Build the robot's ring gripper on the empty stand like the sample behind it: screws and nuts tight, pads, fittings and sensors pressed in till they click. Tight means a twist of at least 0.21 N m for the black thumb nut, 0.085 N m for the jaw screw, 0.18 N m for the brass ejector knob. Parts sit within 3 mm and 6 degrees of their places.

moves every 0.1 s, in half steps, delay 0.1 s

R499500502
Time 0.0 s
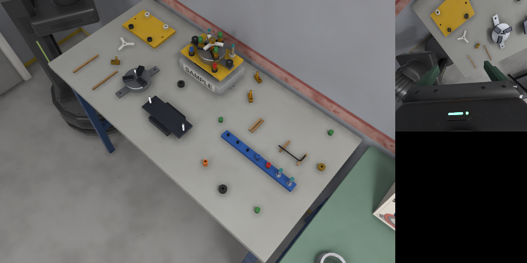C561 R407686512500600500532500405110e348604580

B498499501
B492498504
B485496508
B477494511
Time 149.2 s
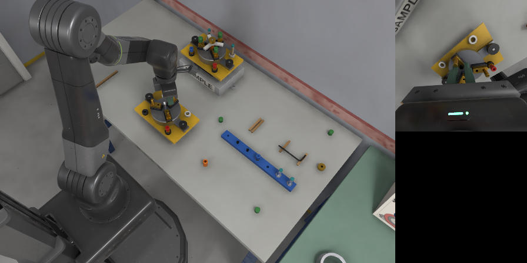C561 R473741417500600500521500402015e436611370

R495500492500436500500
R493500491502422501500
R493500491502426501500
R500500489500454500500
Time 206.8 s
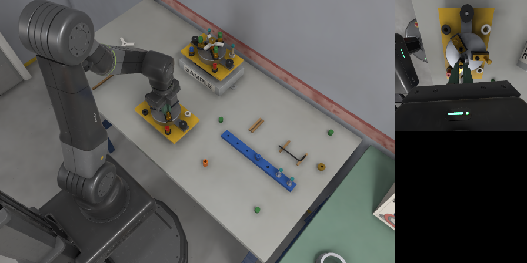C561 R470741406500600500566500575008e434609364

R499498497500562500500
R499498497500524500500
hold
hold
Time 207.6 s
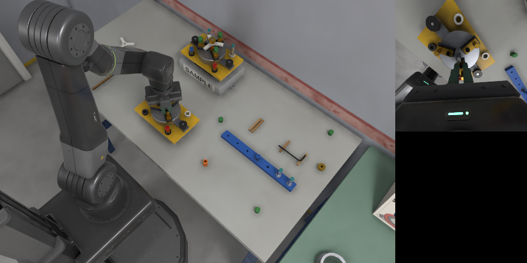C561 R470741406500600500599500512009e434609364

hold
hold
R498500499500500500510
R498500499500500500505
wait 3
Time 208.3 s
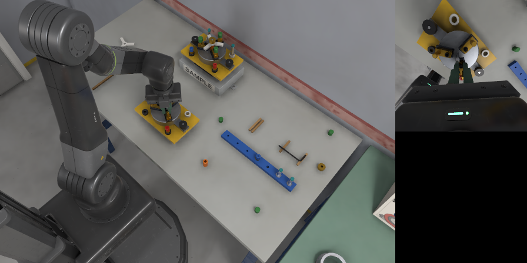C561 R470741406500600500600500508009e434609364

hold
R501490498
R501476498
R508456495
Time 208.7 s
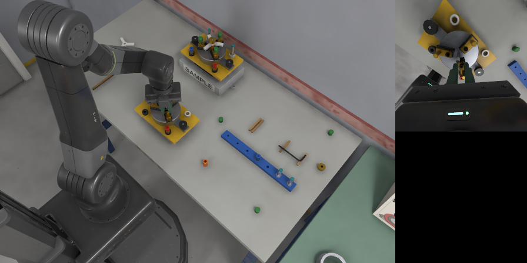C561 R470740406499600500600501508014e434609363

R524434487500498500500
R550432474500496500500
R578452461500494500500
R598480453500494500514
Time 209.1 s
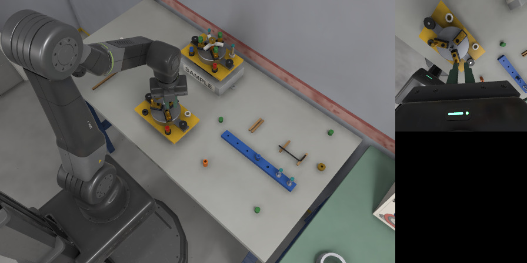C561 R478728402499600501600501510014e431606354

R607504452498492499500
R606520450498492499500
R603530451499492497500
R603536451499492497500
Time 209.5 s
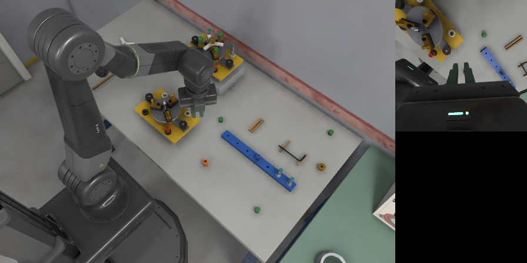C561 R500729392499600501599501515018e440608355

R603542451499492497500
R601544452501492498500
R599544451500492500500
R599546451498494499500
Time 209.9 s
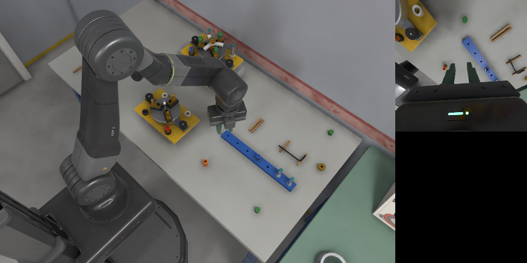C561 R522737382499600501598501521028e457613359

R598548453499494497500
R591548457499492497500
R578544461501494498500
R557536472501496498500
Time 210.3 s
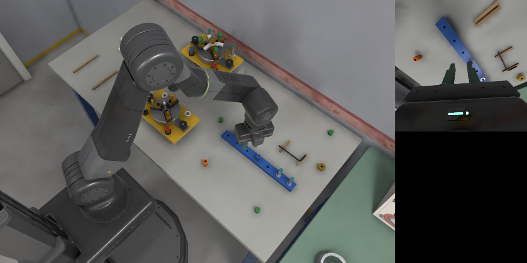C561 R542747372499600500597501526028e475622360

R534528483
R514518492
R503506497
hold
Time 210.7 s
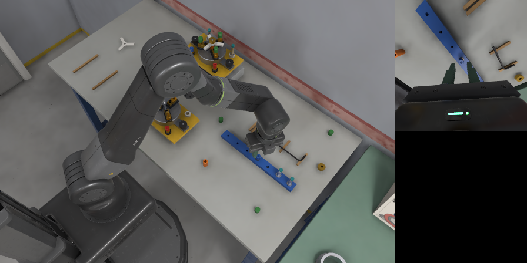C561 R549752369499600500596500527028e484628360

hold
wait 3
R495498502
hold
hold
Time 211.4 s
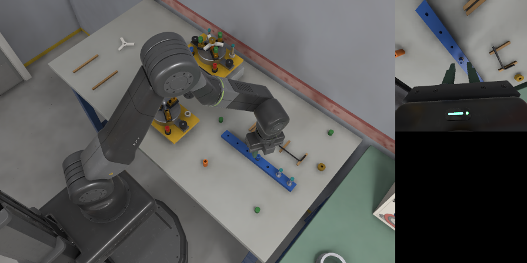C561 R549752369500600500596500527028e484628360

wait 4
R497508501500498500500
R499520502
R499534502
R498540499
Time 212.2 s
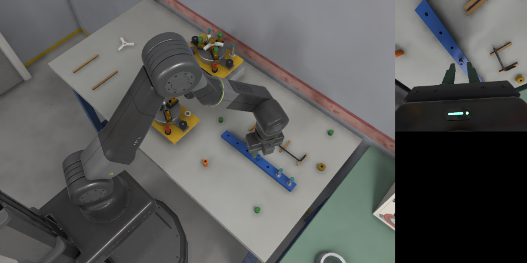C561 R549755369499600500596500528028e485629361

R496534499
R498522499
R498510499
hold
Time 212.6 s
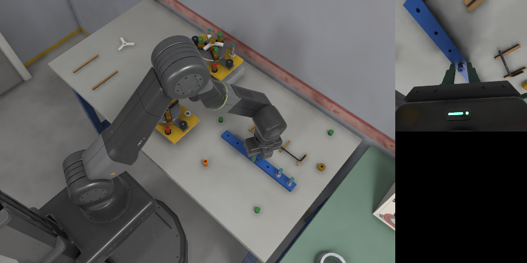C561 R549762369499600500596500528028e489633362

hold
R497498501498500499472
hold
hold
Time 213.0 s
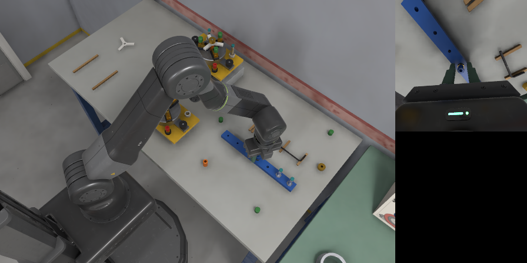C561 R549762369500600500596500528028e489633363

hold
hold
hold
hold
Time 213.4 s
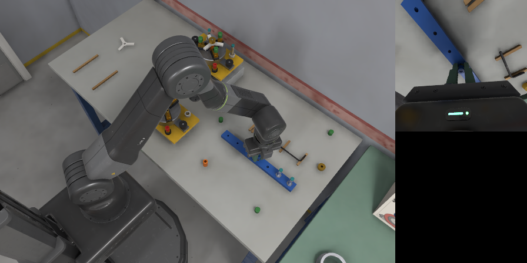C561 R549762369500600500596500528015e489633363

hold
R498486499
R494472500
R478466507500494500500
R458466516500488500500
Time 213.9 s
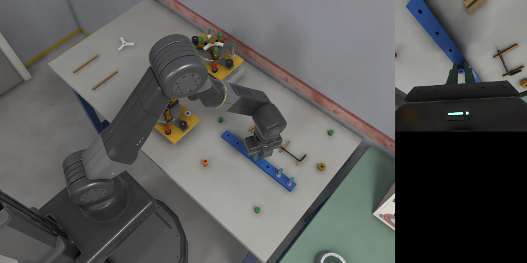C561 R548759370500600500596500528015e488632362

R431460530500480500500
R408450541500472500500
R394446544500468500500
R390448545500468500500
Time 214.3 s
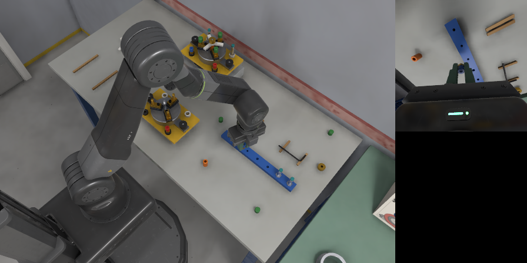C561 R532750377500600499590500544015e475623363

R391448547502468501500
R391448547501468503500
R389450546499468502500
R389450546500468500500
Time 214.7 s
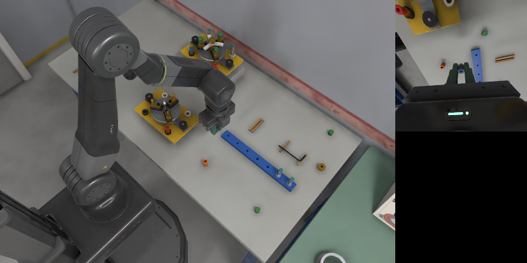C561 R509739387500600500577500564015e455613361

R390452549502466501500
R388454548501466503500
R388460548499466502500
R386468549499466502500
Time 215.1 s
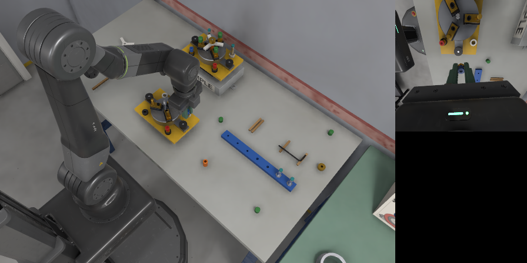C561 R486729397501600500559500581015e436607355

R383480551501466503500
R385496551501466503500
R392526550502468501500
R405556544499470502500
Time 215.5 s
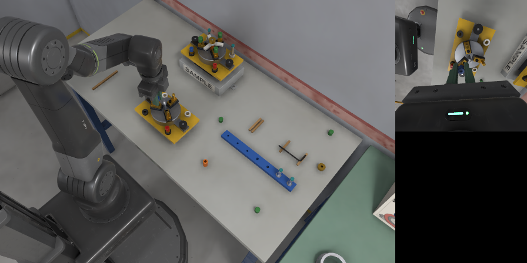C561 R461726408501600500537500593015e426605349

R433578531499480502500
R461584518501488503500
R484566509
R495542502
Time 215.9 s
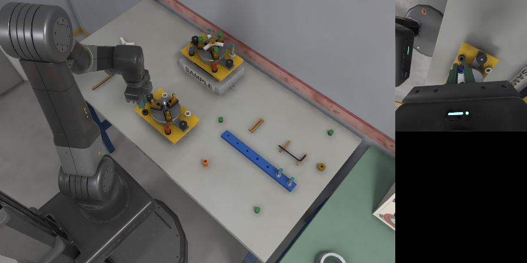C561 R449742413501600499524501597015e425608363

R500520500
hold
hold
hold
hold
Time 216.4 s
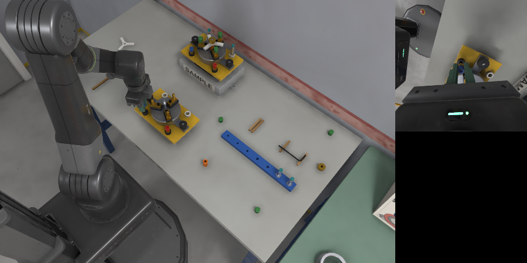C561 R448746414500600500524500597015e426610369

hold
R501500496
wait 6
R503510499
R503520499
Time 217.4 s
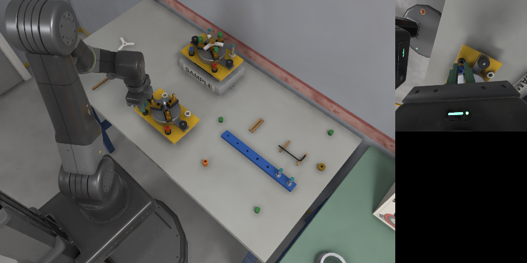C561 R449746413500600500524500597015e426610369

R503526499
R501526498
R501526498
R501522498
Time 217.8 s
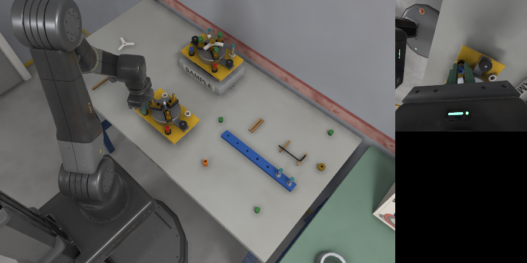C561 R449751414500600500524500597015e427612374

R501522498500500500500
hold
hold
R501514498
R501506498
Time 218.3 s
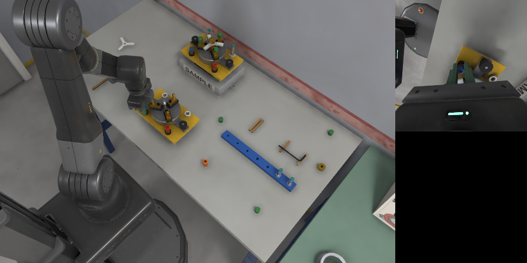C561 R449752414501600500524500597015e427612375

R501502498
R501498498
R501496498
hold
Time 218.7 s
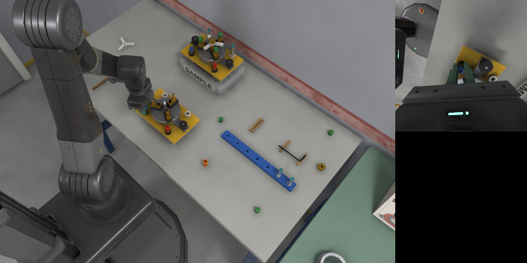C561 R449752414501600500524500597015e426612374

hold
R501496498500500500510
R501496498500500500509
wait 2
R501490498
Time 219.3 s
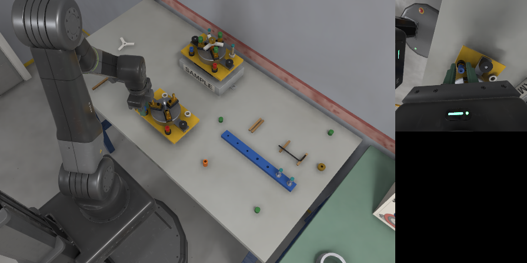C561 R449751414501600500524500597025e426612374

R501474498
R504448495
R511418493500502500500
R530402481500506500500
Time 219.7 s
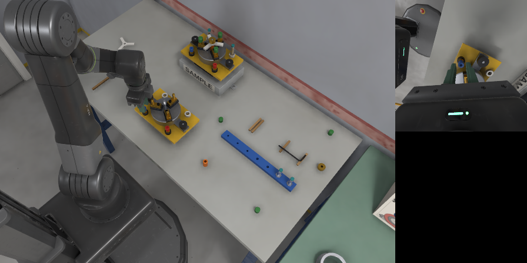C561 R450743413501600500524500597024e426609368

R559406468500512500500
R582428456500518500500
R600454448498522499500
R611478443498524499500
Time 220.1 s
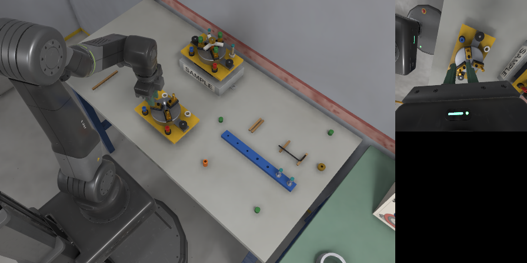C561 R463725406500600501534499594024e425605349

R613494442498526499500
R613506442500526500500
R613514442500524500500
R613520442498524499500
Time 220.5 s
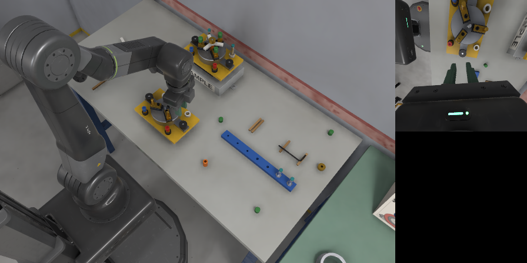C561 R487724394500600501550500586024e431605348

R613526442499524497500
R611528441499524497500
R611530441498524499500
R611532443498524499500
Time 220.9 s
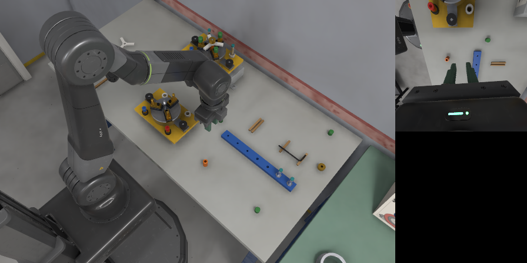C561 R511729382500600500565500576024e445608353

R611534443499524497500
R609534442501524498500
R609534442501526498500
R609534442498526499500
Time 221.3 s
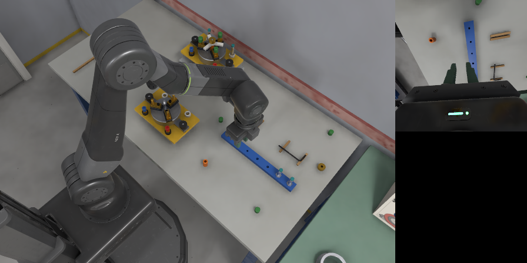C561 R534736369500600501577500564024e463615355

R609536442498524499500
R601536446501522498500
R590536452501520498500
R567530463499514497500
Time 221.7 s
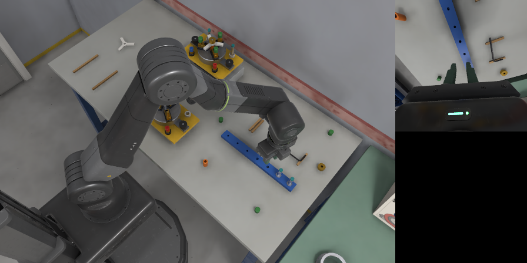C561 R557743358500600501587500549024e482625353

R541524477499510497500
R519514490
hold
R500500500
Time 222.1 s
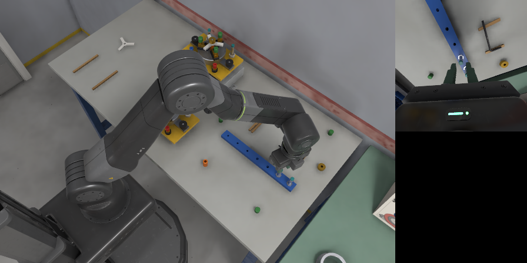C561 R565748353500600500590500544024e491632352

R498498499500500500500
hold
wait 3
R495498502
hold
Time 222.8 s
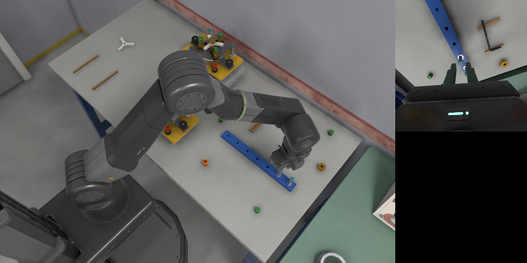C561 R565748353500600500590500544024e492632352

hold
hold
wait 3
R496510500
R496524500
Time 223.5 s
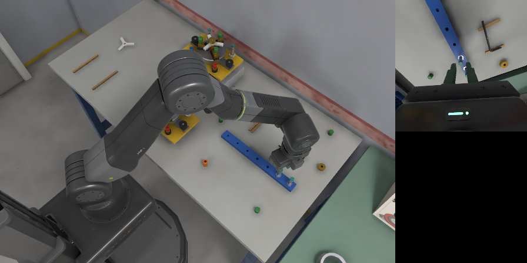C561 R565748354500600500590500544024e491632352

R496544500
R496554500
R496544499
R496528499
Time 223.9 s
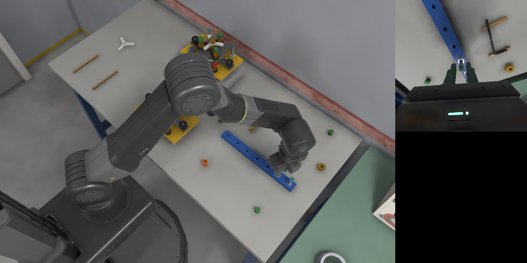C561 R565756354500600500590500544024e495636353

R498512499
hold
hold
R497498501500500500477
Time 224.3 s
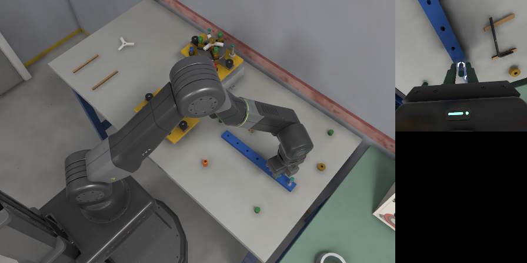C561 R565760354500600500590500544024e497638353

hold
hold
hold
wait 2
R496484499
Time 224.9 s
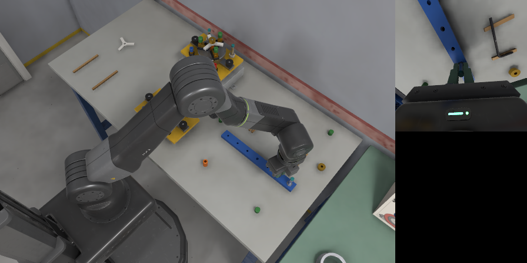C561 R565760354500600500590500544011e497638354

R496474500
R483472511500496500500
R466476524500488500500
R439476544500476500500
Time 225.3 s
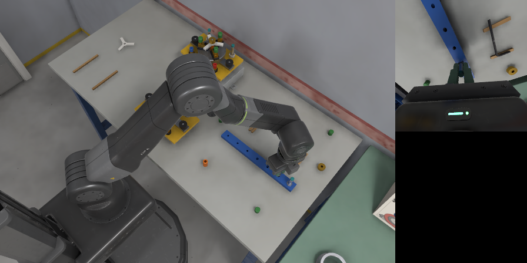C561 R564757354500600500589500545011e495635353

R416476561500468500500
R403476571500464500500
R401478572500462500500
R401478572500462500500
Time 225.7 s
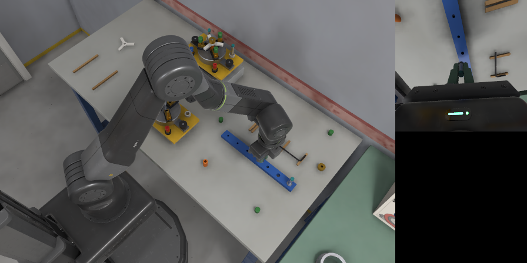C561 R548752366500600500578500563011e483627359

R398478573499462502500
R398480573501462503500
R400482574502462501500
R399482571502462501500
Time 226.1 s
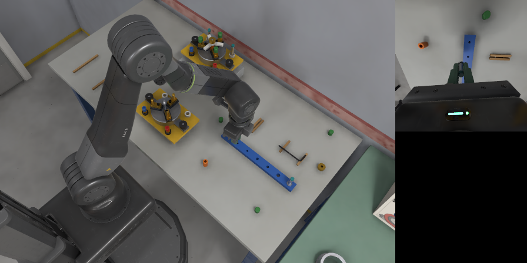C561 R527748382500600500557500582011e468620364

R398482573500462500500
R398484573499462502500
R401486572501462503500
R412490565502464501500
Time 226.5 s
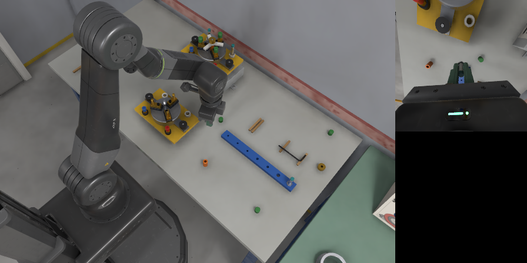C561 R505744398500600499531501595011e453615368

R424496555502470501500
R448502538501480503500
R468506522499488502500
R486506510
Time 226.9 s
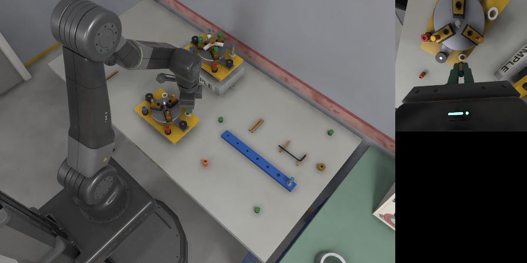C561 R489743410500600500510500600011e445613371

hold
R501500498502500501500
hold
hold
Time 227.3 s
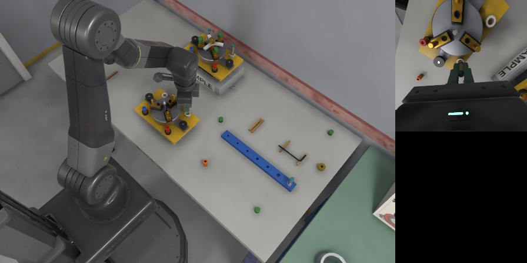C561 R488744411500600500507500600011e444614372

hold
hold
hold
R501498498
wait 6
R500510496
R500520494501500498500
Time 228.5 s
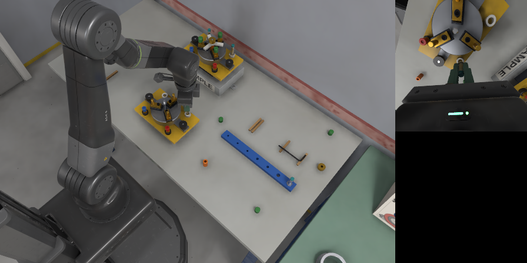C561 R488744411499600500507500600011e445614372

R500526496
R499526497
R501524498
R498520499
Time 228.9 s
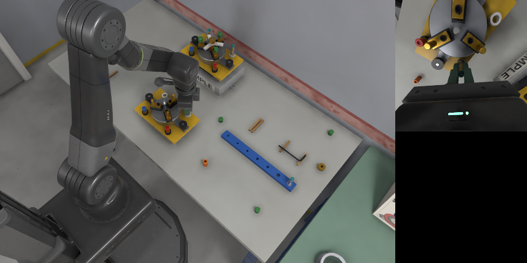C561 R488749411500600500507500600011e447615375

hold
R499520497
hold
hold
R499512497
